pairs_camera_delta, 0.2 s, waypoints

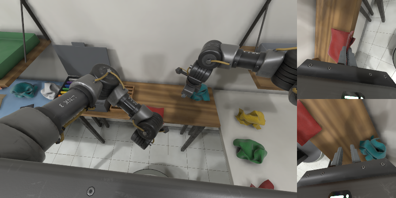R 200 -30 711, -5 40 92, 47 -80 37, 25. L 30 128 719, 26 -12 96, -7 99 15, 5. Base. Head 6 54. Camera 680, 0 -58 -81

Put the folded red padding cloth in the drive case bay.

R: position x=+0 y=+0 z=+0 rotation rx=+0.1 ry=-0.6 rz=-0.4 | L: position x=+0 y=-17 z=-7 rotation rx=-0.1 ry=-0.1 rz=-0.3 grip=-3 | base forward=+0 left=+0 turn_left=+0.0 | head pan=+0.1 tilt=-0.2
